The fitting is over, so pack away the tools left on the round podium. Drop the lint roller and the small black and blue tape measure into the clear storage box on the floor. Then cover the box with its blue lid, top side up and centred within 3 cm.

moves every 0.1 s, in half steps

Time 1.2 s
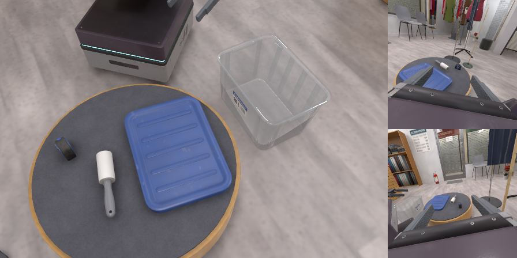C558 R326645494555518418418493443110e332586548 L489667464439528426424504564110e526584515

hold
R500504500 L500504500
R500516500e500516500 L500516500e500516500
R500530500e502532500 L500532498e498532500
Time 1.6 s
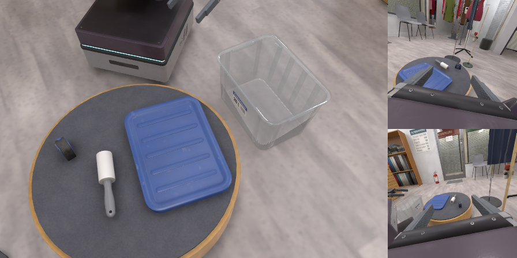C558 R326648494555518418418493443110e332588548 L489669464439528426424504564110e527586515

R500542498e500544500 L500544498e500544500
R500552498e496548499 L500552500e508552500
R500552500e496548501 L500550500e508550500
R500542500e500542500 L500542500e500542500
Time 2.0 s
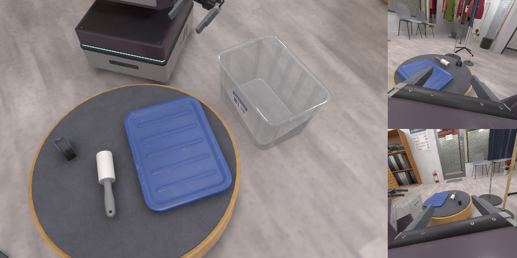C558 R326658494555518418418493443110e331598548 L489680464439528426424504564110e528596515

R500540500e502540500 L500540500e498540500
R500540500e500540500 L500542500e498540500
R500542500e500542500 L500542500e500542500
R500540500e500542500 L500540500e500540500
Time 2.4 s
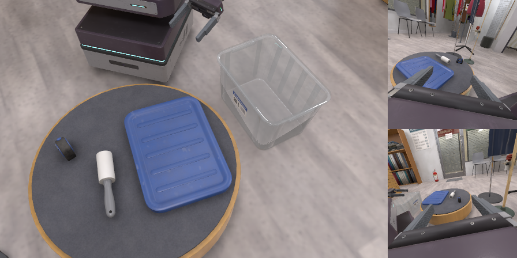C558 R326667494555518418418493443110e331607548 L489689464439528426424504564110e528605515

R500534498e502538500 L500534500e494534501
R500522498e506528499 L500522500e487522502
R500508500
hold
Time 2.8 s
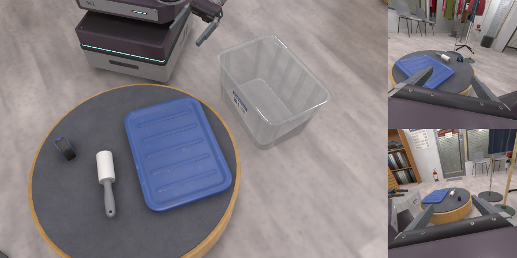C558 R326671494555518418418493443110e332613548 L489693464439528426424504564110e526610515

hold
hold
hold
L505512493507500497480
L513526488513502495500
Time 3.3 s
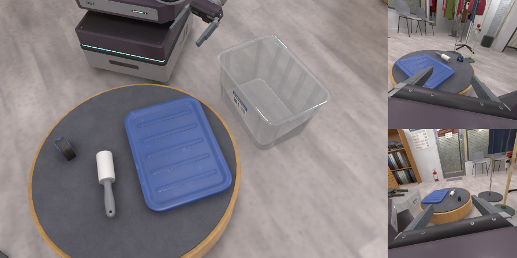C558 R326671494555518418418493443110e332613548 L489694464439530426424503564105e526610515

L520542482518504489500
L527554475523502486500
L536560464530500484500
L542562453533498480500
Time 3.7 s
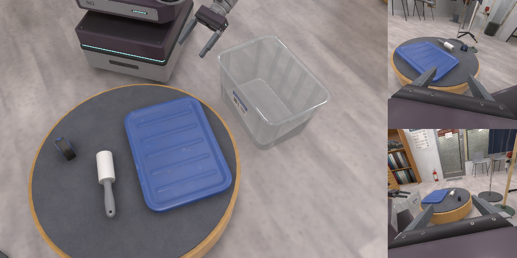C558 R326671494555518418418493443110e332613548 L495705458441547435425499566090e524610506

L546560442531494478500
L548556432529490475500
L547548420526486475500
L543540407522484474500
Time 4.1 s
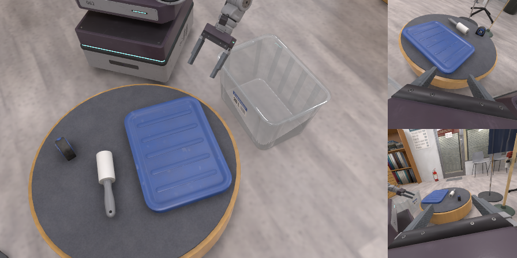C558 R326671494555518418418493443110e332613548 L505717444454569445421497562090e518610493

L533530398517480477500
L521518394513478478500
L507510393510478482500
L495502391505476483500
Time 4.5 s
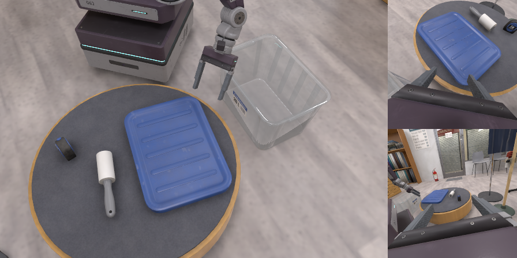C558 R325671494555518418418493443110e332613548 L509722421472581448414503550090e508611480

L483496393501476486500
L470490396498474489500
L457486402498474491500
L447484408495476495500
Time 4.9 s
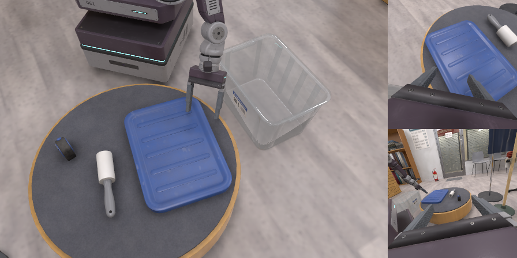C558 R325671493555518418418493443110e332613548 L503721399489583446407510534090e496613471

L438482414492476498500
L428480420494476501500
L418478431494476501500
L411478437491478502500
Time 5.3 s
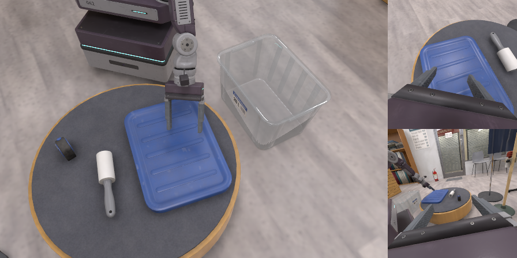C558 R325671493555518418418493443110e332613548 L490718384498581442402511519090e482616465

L404480448493478507500
L403480456492478509500
L398482467492480509500
L395484477494480509500
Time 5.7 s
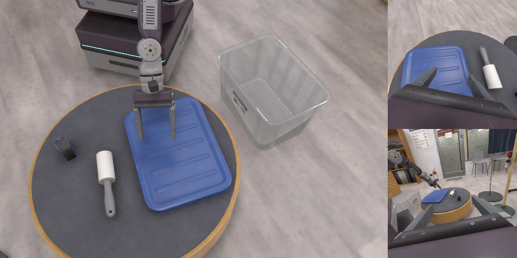C558 R325671493555518418418493443110e332613548 L469715374504578438400507502090e468619463

L393486485494480511500
L391494492494482511500
L393502497495482513500
L396514500497484514500
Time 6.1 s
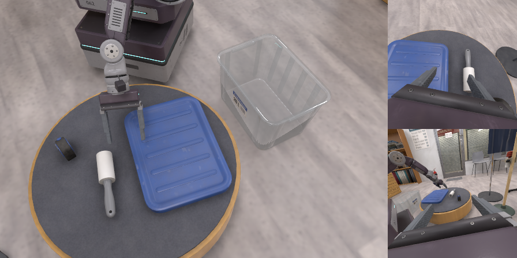C558 R325671493555518418418493443110e332613548 L443714371508576436401498485090e454623463

L411526498498486512500
L429536496498488508500
L450534494499492506500
L469526494499496506500
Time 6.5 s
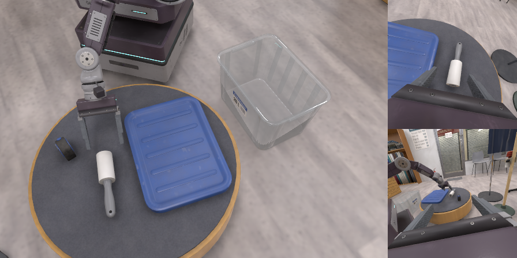C558 R325671493555518418418493443110e332613548 L427721370509577436403492476090e445634461

L484514497
hold
hold
hold
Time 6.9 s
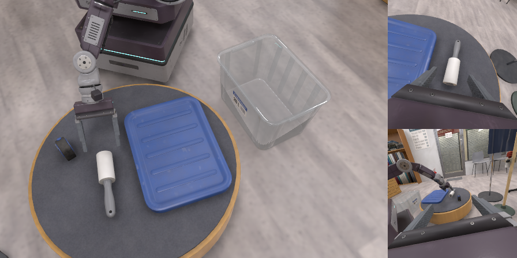C558 R325671493555518418418493443110e332613548 L424723370509576436404490475090e444636461

hold
hold
L502496500
hold
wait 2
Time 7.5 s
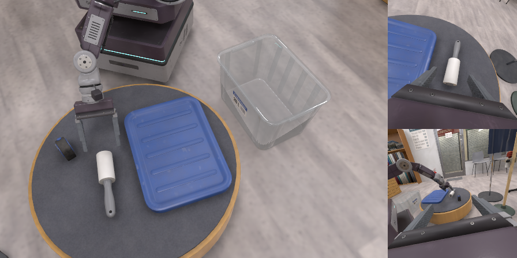C558 R325671493555518418418493443110e332613548 L425722370508576436404490475090e444635461

L502512490
L502526478
L502544470
L501552464
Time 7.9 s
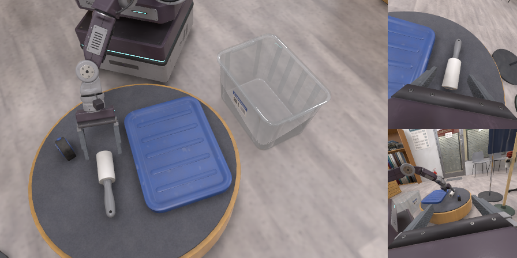C558 R325671493555518418418493443110e332613548 L425730365509577436404490475090e444643458

L501552465
L502544472
L502532478
L503522484
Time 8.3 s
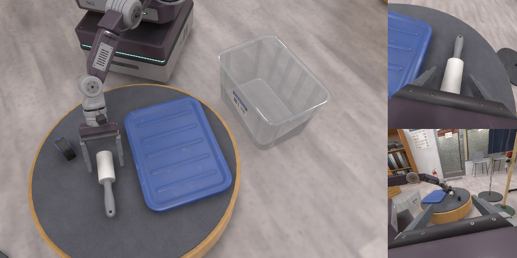C558 R325671493555518418418493443110e332613548 L426738360509577436404490475090e444659456

L500514488
L500510492
hold
hold
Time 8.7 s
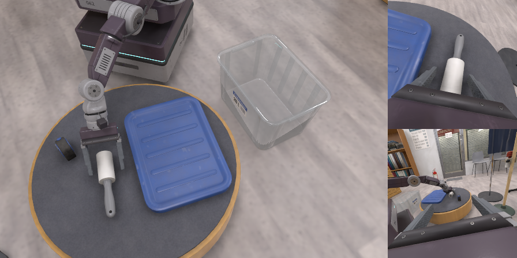C558 R325671493555518418418493443110e332613548 L426741358509577436404490475090e445665456

hold
L500498500498500500460
L500498500500500500460
L500498502500500500460
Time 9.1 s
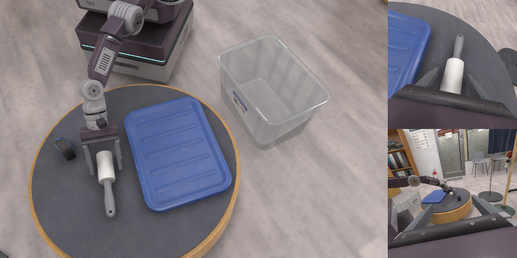C558 R325671493555518418418493443110e332613548 L426740358509576436404490475063e445665456

L502498500500500500460
L500498500500500502460
L500498500500500502490
L500498500500500500490
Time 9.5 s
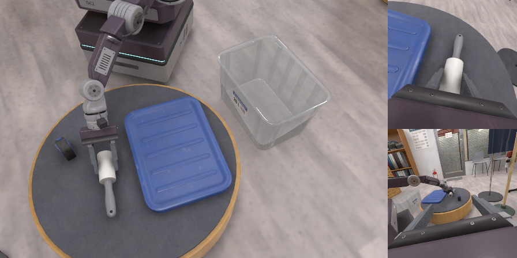C558 R325671493555518418418493443110e332613548 L426740358508576436404490475051e445665456

L502498500500500500490
hold
hold
hold
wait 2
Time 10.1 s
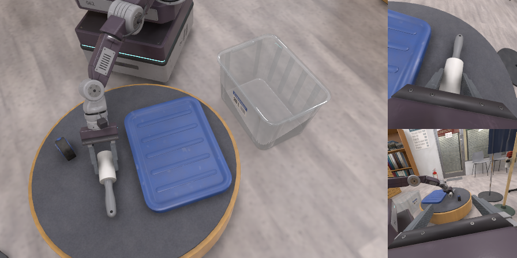C558 R325671493555518418418493443110e332613548 L426740358508576436404490475051e445664456

L502482498
L507462497
L513442496498498500500
L521430498496498499500
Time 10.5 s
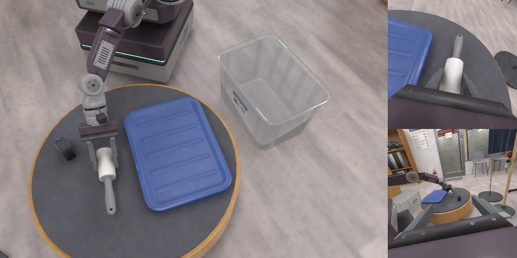C558 R325671493555518418418493443110e332613548 L428732358509576435404490475051e445657455

L538418495495498497500
L555414491495498497500
L573424484493498496500
L584434476491498496500
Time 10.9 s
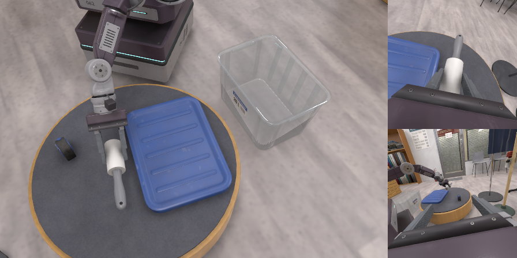C558 R325671493555518418418493443110e332613548 L438717355511572432404491474051e451641456

L593446474491498494500
L599454473489498494500
L603460476489498494500
L604462480491498492500
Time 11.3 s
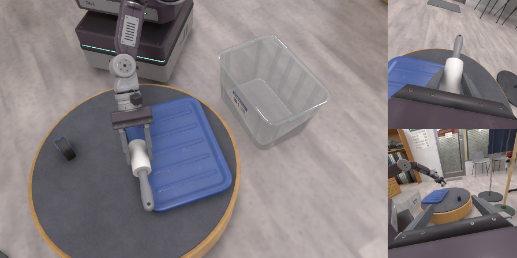C558 R325671493555518419418493443110e332613548 L459707350514567427404493474051e461633456

L605464484493498493500
L606468491493498493500
L607468497493500493500
L607470503495500493500
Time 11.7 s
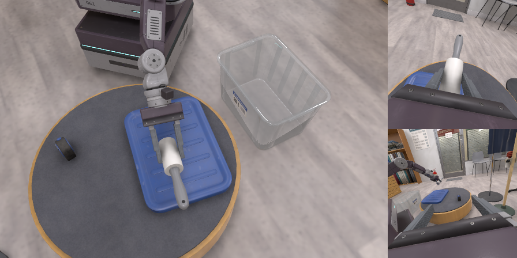C558 R325671493555518419418493443110e332613548 L485699348519562424403497474051e472629456

L606472509497500493500
L605472515497500493500
L605476523497500493500
L604478531499500494500
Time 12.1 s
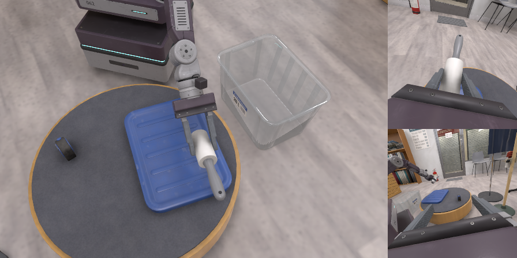C558 R325671493555518419418493443110e332613548 L508694352521560423403502475051e483624459

L600482538501500494500
L597484546503502495500
L596486552503502495500
L592490559505502495500
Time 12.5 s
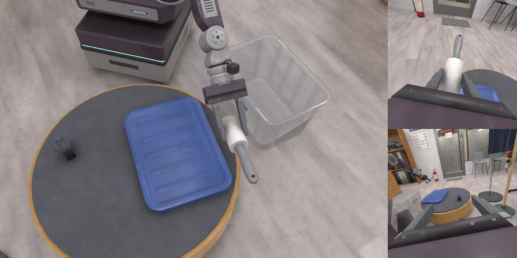C558 R325671493555518419418493443110e332613548 L526691360522560423403505476051e494619465

L587494566509502496500
L581496573511500498500
L576500578510500500500
L571504584512500500500
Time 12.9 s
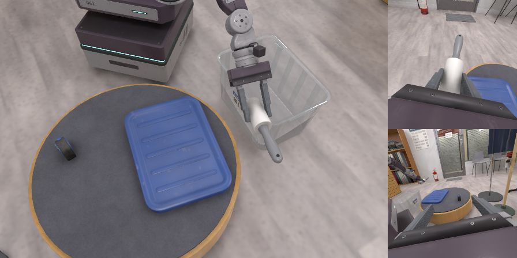C558 R325671493555518419418493443110e332613548 L546691378522565427403509478051e502614473

L565506591512500500500
L558506595514500503500
L552508598514500503500
L545512601516500503500
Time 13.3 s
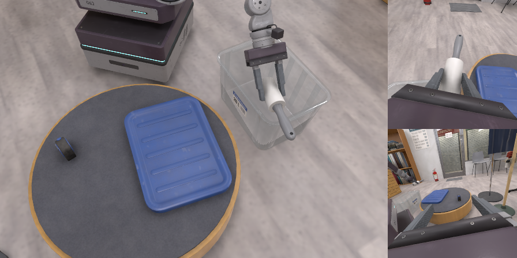C558 R326671493555518418418493443110e332613548 L558692399521572434403509479051e508609482

L538512604515500505500
L534514607515500507500
L525516607517498507500
L519518608517498507500
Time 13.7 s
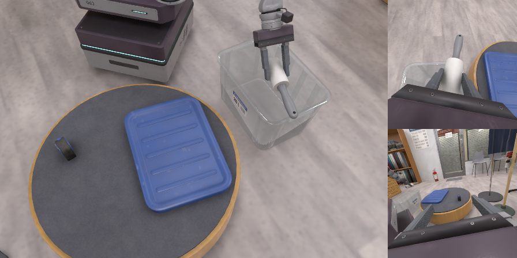C558 R326671494555518418418493443110e332613548 L565696422517580443402507480051e511605492

L513524609517498507500
L507534606516498509500
L500552594516498511500
L496570579512498511500
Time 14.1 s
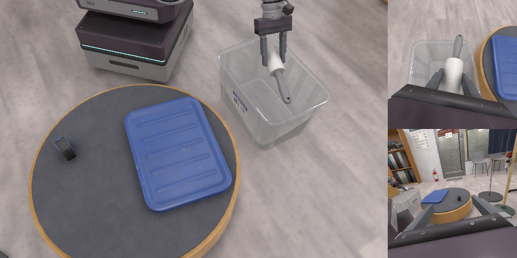C558 R326671494555518418418493443110e332613548 L566705443512587452402502479051e514604499

L496590552509500508500
L497602526
L496608509502500502500
L497606504
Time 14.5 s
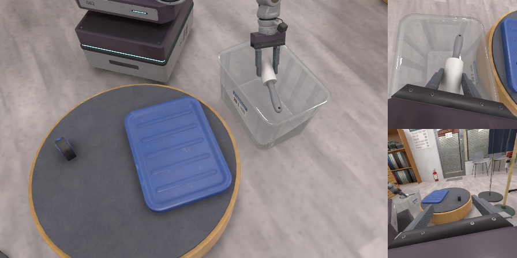C558 R326671494555518419418493443110e332613548 L565727448508588454402498480051e524613497

L500606500502498500500
L500606498502498498500
L498604498502498498500
L498600498
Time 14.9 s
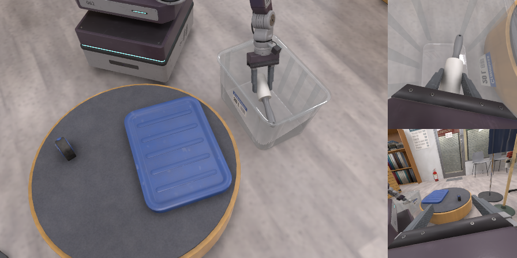C558 R326671494555518419418493443110e332613548 L564750448508589455402498479051e533630492

L496588497502500498500
L496576499
L496562499
L498550500500498498500
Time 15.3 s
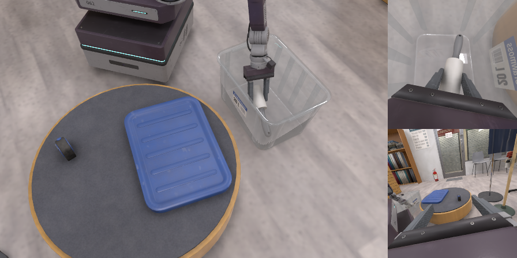C558 R326671494555518419418493443110e332613548 L563766448509589456402499479051e538644489

L498534500
L498522502502500498528
L500510500
L500502500500500500500
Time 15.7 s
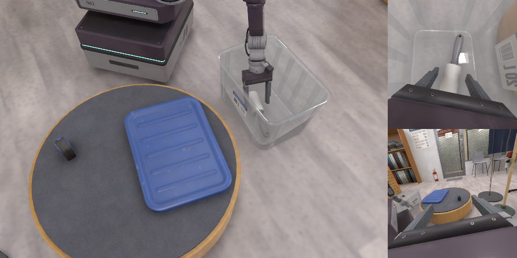C558 R326671494555518418418493443110e332613548 L563771448509590457402500479079e538649487

hold
hold
L500500500
hold
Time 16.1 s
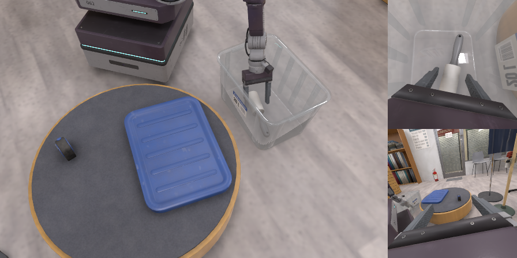C558 R326671494555518418418493443110e332613548 L563771448509590457402500479079e538649488

hold
hold
L502480498
L507458497
L509436498498500500500
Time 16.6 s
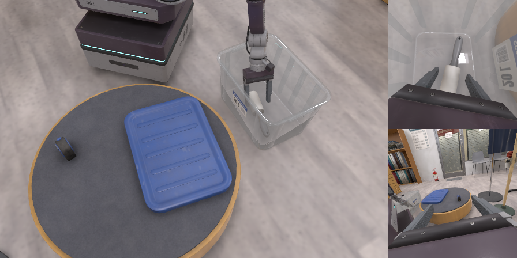C558 R326671494555518418418493443110e332613548 L564766448509590457402500479079e538646488

L506420499
L504404499498500502500
L502394500498500502531
L502392502498502502500
